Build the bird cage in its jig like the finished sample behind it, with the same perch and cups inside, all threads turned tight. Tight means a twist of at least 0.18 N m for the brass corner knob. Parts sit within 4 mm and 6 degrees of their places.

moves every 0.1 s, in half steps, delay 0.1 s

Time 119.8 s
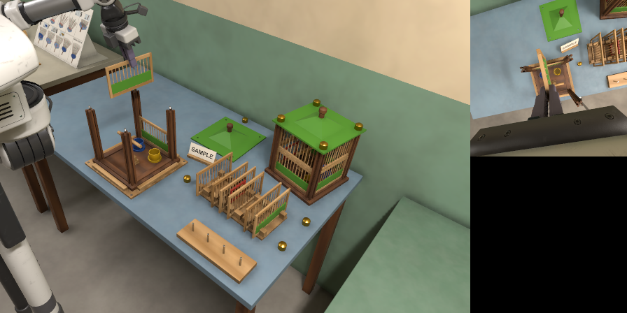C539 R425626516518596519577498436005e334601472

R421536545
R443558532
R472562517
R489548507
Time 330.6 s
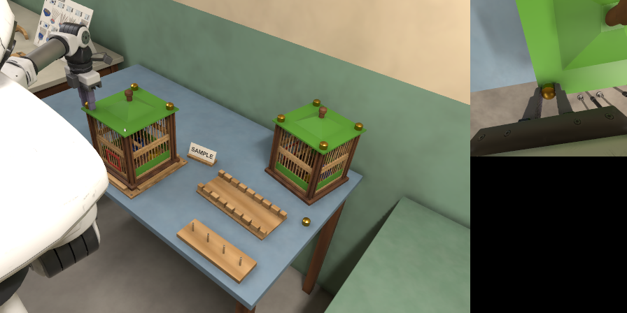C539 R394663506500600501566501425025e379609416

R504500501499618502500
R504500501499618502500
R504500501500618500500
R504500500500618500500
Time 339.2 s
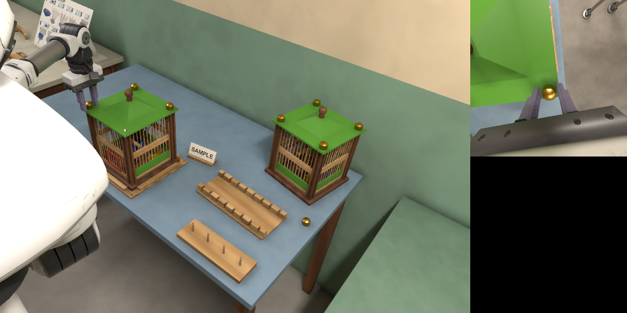C539 R394663506500600501461501408033e379610416

R500500500502380501500
R500500500502380501500
R500500500503380499500
R500500500501382498500
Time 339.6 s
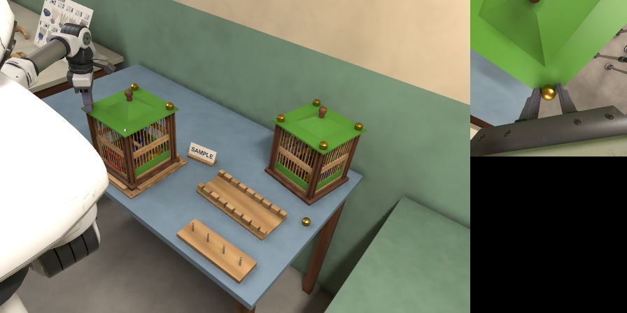C539 R395663506499600501541501409033e380609416

R498500499501382498500
R500500500501380498500
R500500500502380501500
R500500500500380500500
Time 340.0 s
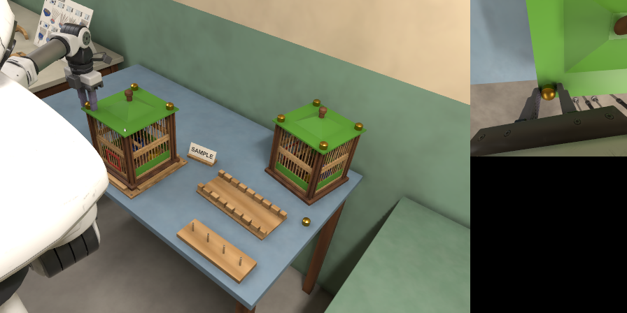C539 R394664506499600501595501468033e380608416

R500500500500380500500e504498501
R500500500503380499500
R500500500503382499500
R500500500501382498500
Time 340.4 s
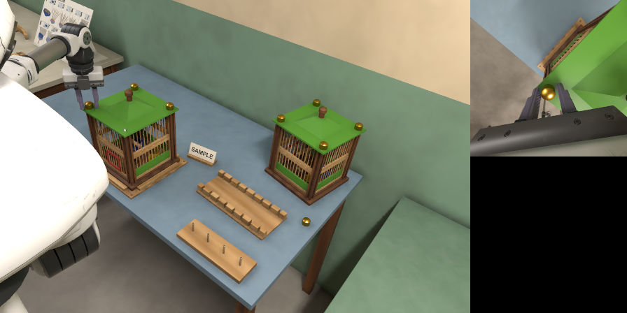C539 R394663506500600501588500547033e380607416

R500500500500380500500
R500500500500380500500
R500498500500380500500
R500500500501380498500
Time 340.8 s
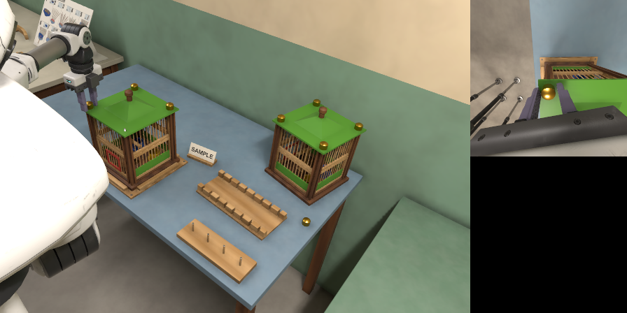C539 R394663506500600500526500597033e381605416

R500500500502380501500
R500502500502382501500
R500500500500382500482
R500498500501380498500
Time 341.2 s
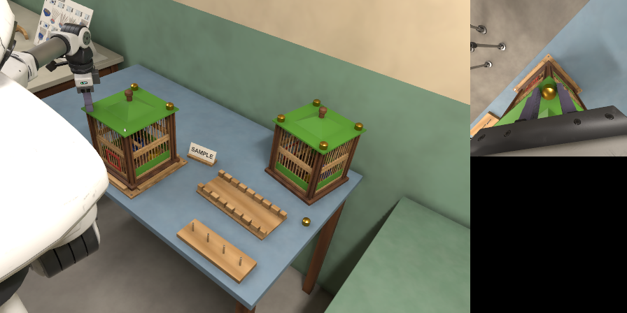C539 R394664506500600500447500585033e382604416

R500500500501388498500
R500500500500426500500
R500500500500468500500
hold
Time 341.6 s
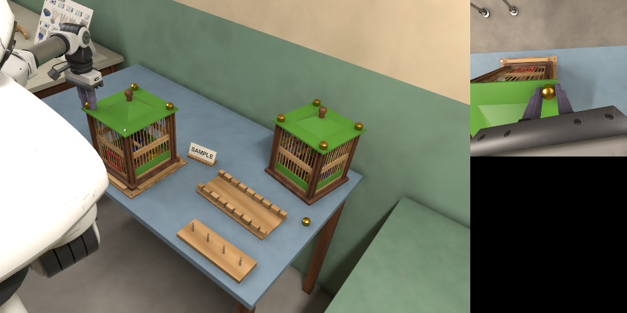C539 R394663506500600500411500546025e382602416

hold
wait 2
R502500501500546500500
R503500499500590500500
R502500501500616500500
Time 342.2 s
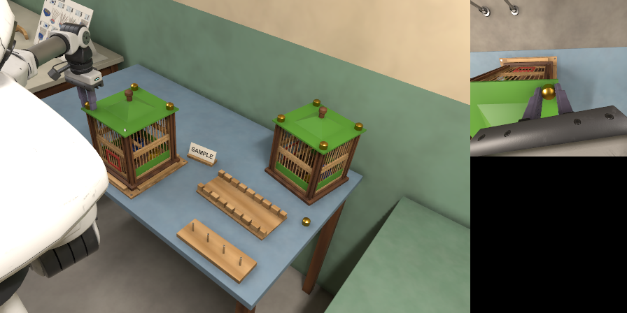C539 R394663506500600500421500561025e382603416

R500500500500618500500
R500500500500618500500
R500500500500618500500
R502500501500618500500
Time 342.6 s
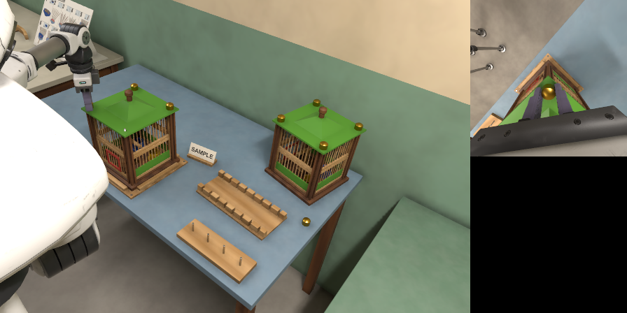C539 R394663506501600500489500599025e381605416

R502500501500618500500
R502500501500618500500
R500500500500618500500
R500500500499618502500
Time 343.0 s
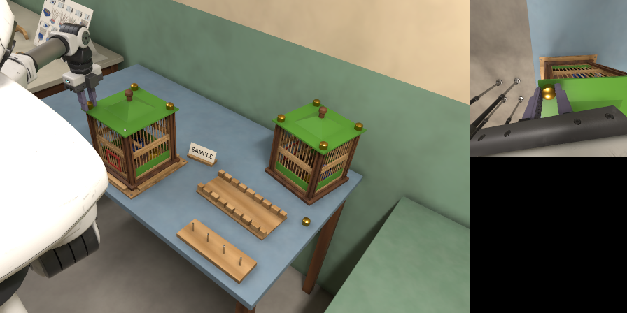C539 R394663506501600500564499576025e380606416

R502500501499618502500
R502502501499618502500
R502502501498618499500
R502502501498618499500
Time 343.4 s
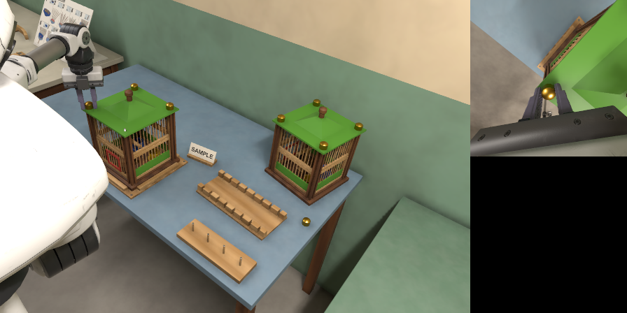C539 R394664506500600500600500506025e380608416

R502502501500618500500
R502502501500618500500
R502502501500618500500
R502502501500618500500
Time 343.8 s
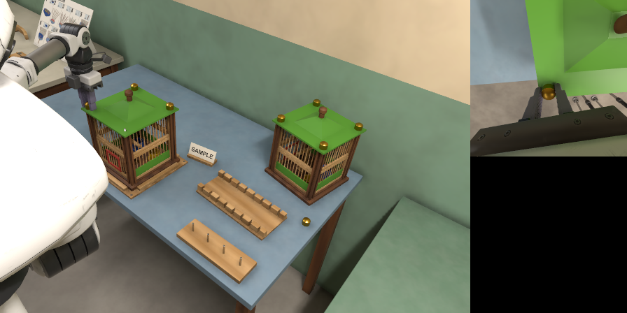C539 R394664506500600500573500432025e380609416

R502502501500618500500
R502502501500618500500
R502502501500618500500
R502502501499618502500
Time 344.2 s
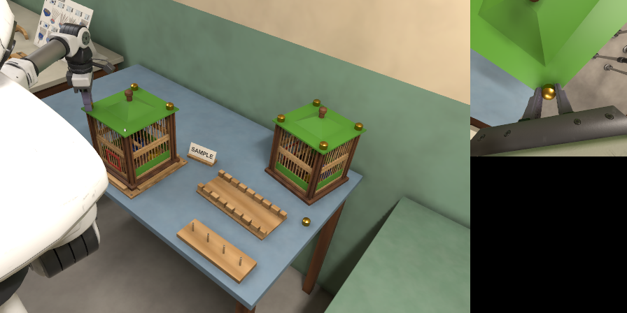C539 R394664506500600501502501400025e380610416

R502502501499618502500
R502502501500618500500
R502502501498618499500
R503502499498618499500
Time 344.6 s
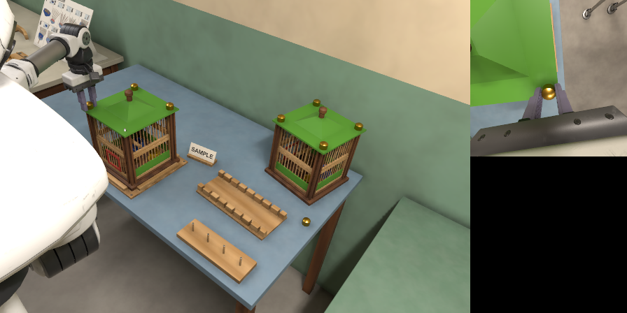C539 R394664506500600501429501430025e380611416

R503502499500612500510
R503502499500588500508
R502502501500558500500
R502502501498524499500
